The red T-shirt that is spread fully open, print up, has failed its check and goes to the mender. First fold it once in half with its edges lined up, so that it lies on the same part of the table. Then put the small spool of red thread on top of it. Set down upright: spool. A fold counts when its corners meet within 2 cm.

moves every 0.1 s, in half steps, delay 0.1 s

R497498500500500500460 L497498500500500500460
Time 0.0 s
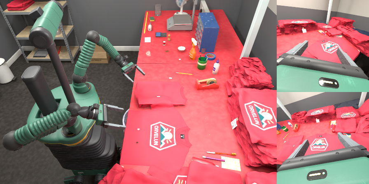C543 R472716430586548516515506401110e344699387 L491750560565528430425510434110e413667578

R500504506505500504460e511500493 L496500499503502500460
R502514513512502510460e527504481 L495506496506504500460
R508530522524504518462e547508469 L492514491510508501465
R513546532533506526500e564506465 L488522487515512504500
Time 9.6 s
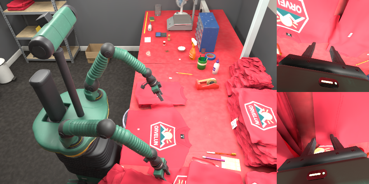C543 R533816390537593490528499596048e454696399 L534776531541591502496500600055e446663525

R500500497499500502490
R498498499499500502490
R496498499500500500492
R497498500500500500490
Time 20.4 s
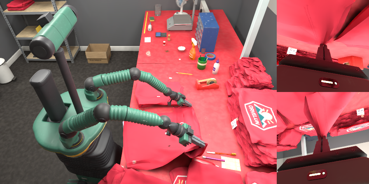C543 R581746405581557486517500599003e451683414 L598813541575565505493500600002e484720533

R513490516 L521516502501500493500
L506510500
hold
hold
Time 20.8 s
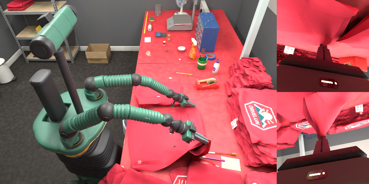C543 R585744409583555486517500599003e453685417 L604815542579561506493500600002e484730533

R498498499
hold
L496500499499500502540
L496500499499500502540
L496502499500500500540
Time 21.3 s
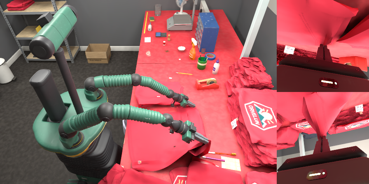C543 R585744409583555486517500599003e453686417 L604815542579561506493500600007e484731533

L496500499500500500539
hold
hold
hold
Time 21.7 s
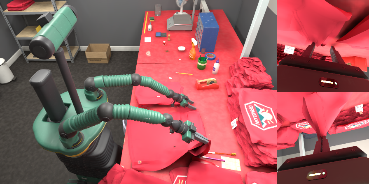C543 R585744409583555486517500599003e453686417 L604816542579561506492500600060e484731534

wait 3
L498498514
L498494530502498501500
L499494541502496501500
L499492544500496500500
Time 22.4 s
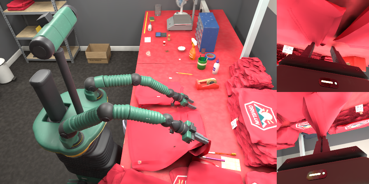C543 R585744409583555486517500599003e453686417 L604816545579561506492500600060e484731535

L498494546
L498494546500496500500
L497496544501496498500
L495494543
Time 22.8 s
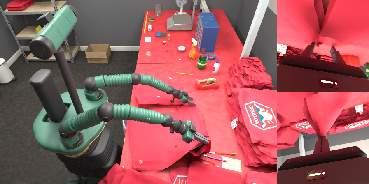C543 R585744409583555486517500599003e453685417 L605815555578562508489500599060e483734540

L495492546500498497500
L495486543500498497500
L488464529500498500500
L480438514499500504500
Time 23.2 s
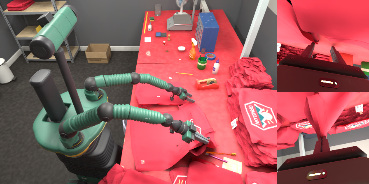C543 R585744409583555486517500599003e453685417 L604815564579561509488500599060e482736546

L468430491499502510500
L458436472498504514500
L451444459499506517500
L449452455499508520500
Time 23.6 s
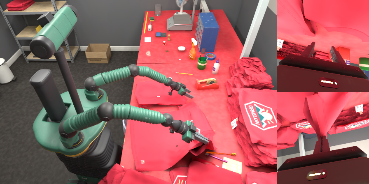C543 R585744409583555486517500599003e453685417 L599803564575565508489500599060e480718547

L457462461499508517500
L468470470498506514500
L481482482
hold
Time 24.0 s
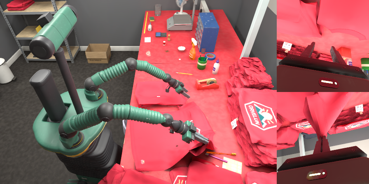C543 R585744409583555486517500599003e453686417 L590795557568573504494500600060e477704545

hold
hold
L496496499
hold
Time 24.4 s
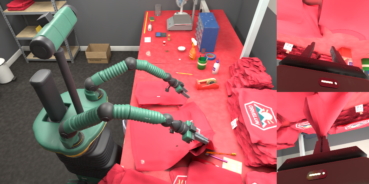C543 R586744409583555486517500599003e453686417 L590794556567574504494500600060e477703544

hold
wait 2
L498494496
L497494495
hold
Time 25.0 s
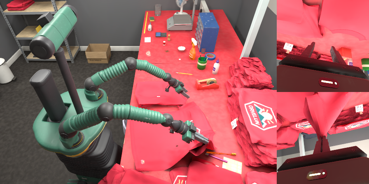C543 R585744409583555486517500599003e453686417 L590794556567574504494500600060e477703544

L497496497
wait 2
R496490486
R496482473500502500500
R496480468
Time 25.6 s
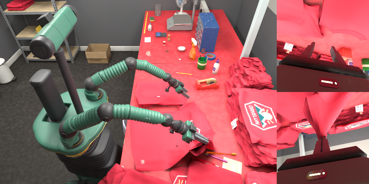C543 R586744408583555486517500599003e453685417 L590794555567574504494500600060e477703544

R496482473500502500500
R497488482
hold
R497496497
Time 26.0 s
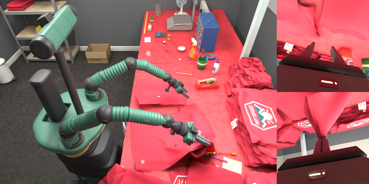C543 R585741403582555485518500598003e452686413 L590794555567574504494500600060e477703544

hold
hold
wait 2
R494496498
hold
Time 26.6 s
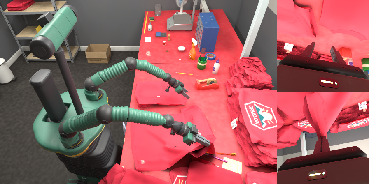C543 R586741403582555485518500598003e452686413 L590794555567574504494500600060e477703544

R495496496
hold
hold
hold
hold
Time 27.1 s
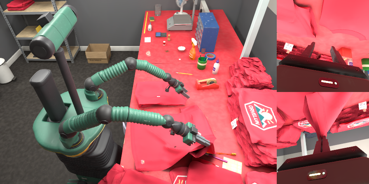C543 R585741403582555484518500598003e452685413 L590794555567574504494500600060e477703544

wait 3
L505508491501498496460
L515522482501496493460
L526536469502492488460
L534546463503490484460
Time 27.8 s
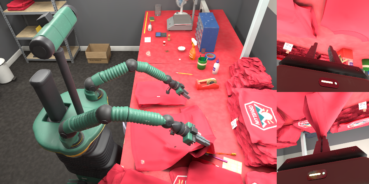C543 R585741403582555484518500598003e452685413 L592798553569572505492500600035e478705542

L533556467502492486472
L527558478502496488500
L516548487502498491500
L510536495
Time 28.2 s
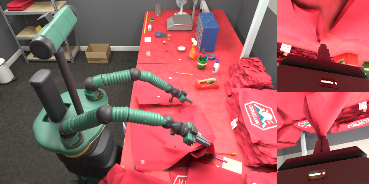C543 R585741403582555485518500598003e452685413 L599810547575566509488500599000e483718534

L505526497
L504520498500500497500
L501510498
L498502499
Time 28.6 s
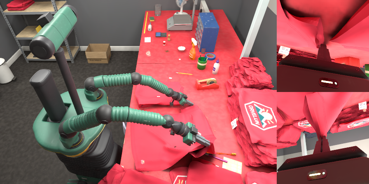C543 R585741403582555485518500598003e452685413 L601816547576564510487500599000e484727533

hold
hold
hold
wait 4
L504502508500500500500
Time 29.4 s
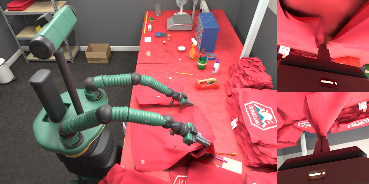C543 R585741403582555485518500598003e452685413 L601816547576564510487500599000e484728533

L511502517
L516502524500500497500
L515502526
L515502526
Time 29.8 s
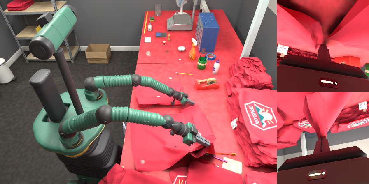C543 R585741402582555485518500598003e452685413 L604816550577563510487500599000e484732534

L513502524501500498500
L510494522
L504484517
L501462511
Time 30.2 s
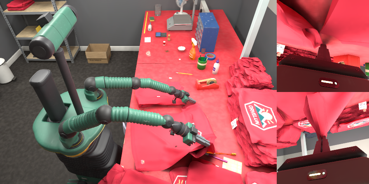C543 R585741402582555485518500598003e452685413 L608816555578562510487500599000e483742537

L495440503
L477430496499502504500
L458432491499506510500
L445440488498508514500
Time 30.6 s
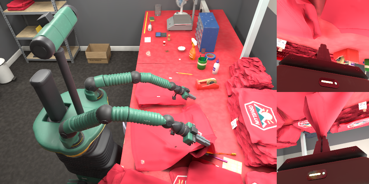C543 R585741403582555484518500598003e452685413 L606805555577563509488500599000e484729539

L439450485499508517500
L446460486498506514500
L461468491498506512500
L478482495
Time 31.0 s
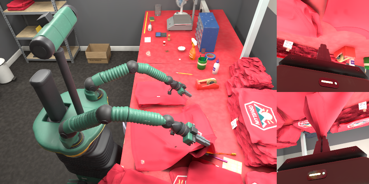C543 R585741403582555484518500598003e452685413 L595795553571570505493500600000e480708541

L491492498
hold
hold
hold
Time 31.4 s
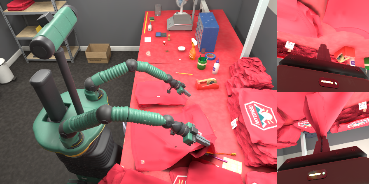C543 R585741403582555484518500598003e452685413 L593794553569572504494500600000e478705542

L505510497501496498500
L517528496502492494500
L531550492501490490500
L537562490500488487500
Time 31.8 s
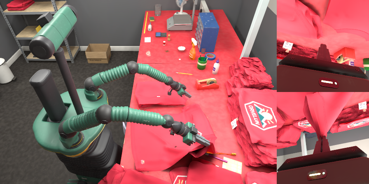C543 R585741403582555484518500598003e452685413 L596799552571570507491500600000e480708540

L530564483502490488500
L518554476503496490500
L509538474
L502524476501500496500
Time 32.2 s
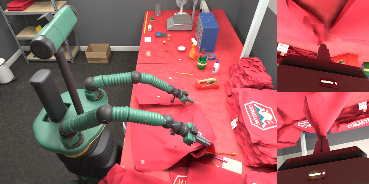C543 R585741403582555484518500598003e452685413 L602812549575565511486500599000e484724533

L501516477
L501512477
L499506483
hold
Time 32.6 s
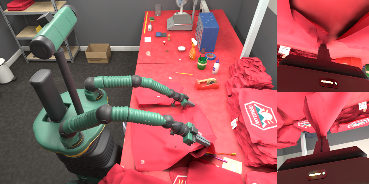C543 R585741403582555484518500598003e452685413 L603816544576564511486500599000e485730529

hold
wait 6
L496500502
L495500512500500500500
L496500523500500497500
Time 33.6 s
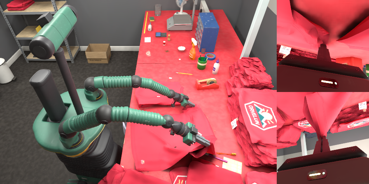C543 R585741403582555485518500598003e452685413 L603816544576564511486500599000e485731528

L495500530
L496500533
L496500533
L496498533
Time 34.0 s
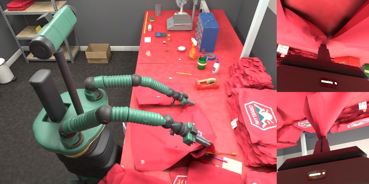C543 R585741402582555485518500598003e452685413 L603816549577563511486501599000e484731533

L495486525
L494470516
L492448506
L486432498500502503500
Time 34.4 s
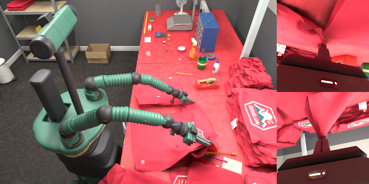C543 R585741403582555484518500598003e452685413 L603814554577563511486500599000e484729537

L472430484499506507500
L456438471500510513500
L446448462500512516500
L443454462499512517500
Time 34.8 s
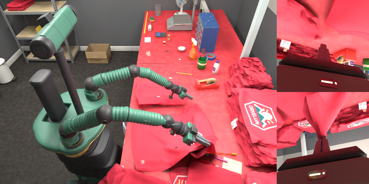C543 R585741403582555484518500598003e452685413 L598801551574566508490500599000e481712538

L452462467498510514500
L465470476498508512500
L480482486499506507500
L491492495
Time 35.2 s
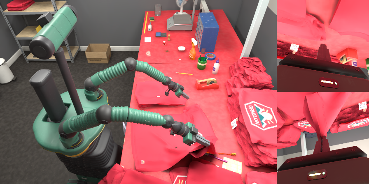C543 R585741403582555484518500598003e452685413 L588793545568573502496500600000e477699538

hold
hold
hold
hold
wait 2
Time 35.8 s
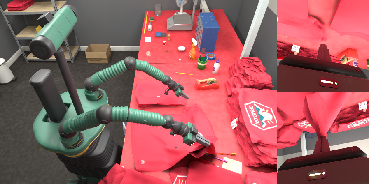C543 R585741403582555484518500598003e452685413 L588793544567574501498500600000e476698539

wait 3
Le502508510
hold
L497496500e500508516
L497496497500500500540e500508516
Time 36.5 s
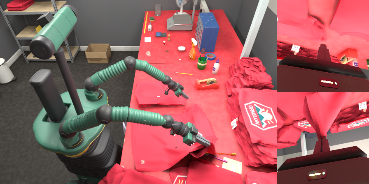C543 R585741403582555484518500598003e452685413 L588793544567574501498500600000e476698540

L489494488500502503540e498500509
L479492472500506503540e494488498
L463488453502510507536e489474491
L448484435502516510500e485464487
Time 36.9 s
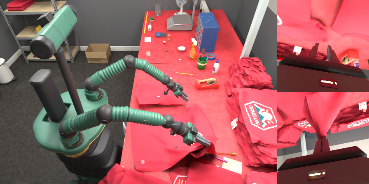C543 R585741403582555484518500598003e452685413 L585793541566575500500500600040e475697542

L435478416504520514500e479456482
L422478400504524517500e477456481
L417478393504526519500e474456481
L416476392503526521500
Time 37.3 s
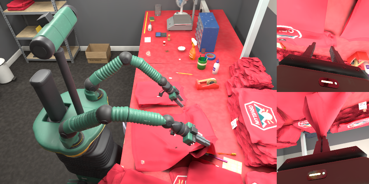C543 R585741403582555484518500598003e452685413 L571789523557582493515498599055e470687538

L414476391503526521500
L414478391504526519500
L413482392503526518500
L413484392501526517500
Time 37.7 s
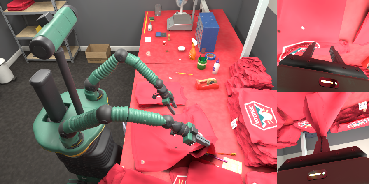C543 R585741403582555484518500598003e452685413 L554785501544589486533498594055e465678533

L414486394501524514500
L413490392502522513500
L413498392502522510500
L414502394502520507500
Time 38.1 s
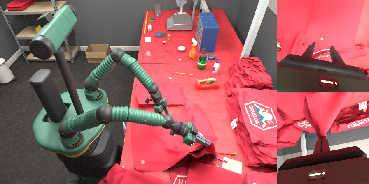C543 R585741403582555484518500598003e452685413 L537783479534592482548500587055e460673526

L416508395503518505500
L416514398502516504500
L416520398502514504500
L418522399500512503500
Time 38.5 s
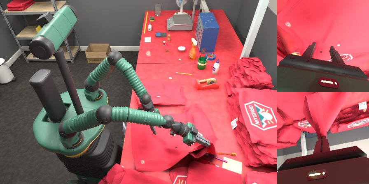C543 R585741402582555485518500598003e452685413 L519786457528594479559500581055e457671514

L416524401500512503500e492512438
L417526403502512501500e492518435
L419526403502512501500
L419526403502512501500
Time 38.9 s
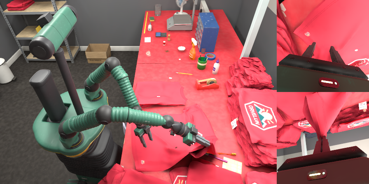C543 R585741402582555485518500598003e452686413 L503792436525594478566500575055e454673500

L426524411502512501500
L435520425502510501500e501528456
L451512443499508502500e512526476
L467508462499506502500e516522487
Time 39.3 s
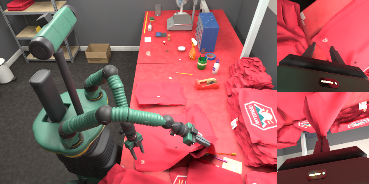C543 R585741402582555485518500598003e452686413 L488797418522595478571500570055e451678487

L480502480e511514493
L490498494e507508498
hold
hold
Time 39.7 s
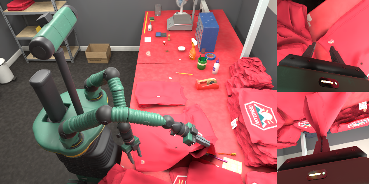C543 R585741402582555485518500598003e452686413 L485798414521595478573500569055e453680485

L500496503
hold
hold
L499498504
L500498506
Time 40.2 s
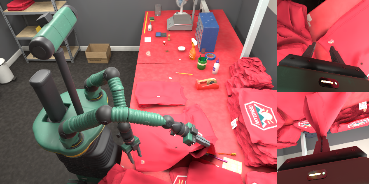C543 R585741402582555485518500598003e452686413 L485798414521595477573500569055e453680486

hold
hold
hold
L503510497
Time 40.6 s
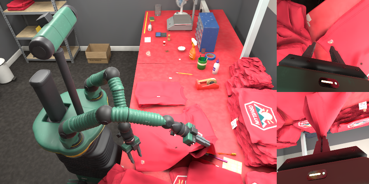C543 R585741402582555485518500598003e452686413 L485798415521595477573500569055e453680486

L508524491
L511540483e521540478
L512548479e528550479
L511548483e524548481
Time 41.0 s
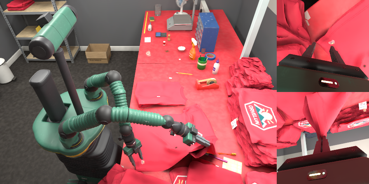C543 R585741402582555485518500598003e452685413 L487805412521595478573500569055e455685483

L509542489e520542486
L505532494e515532489
L503526497e509526489
L501522498e508522494
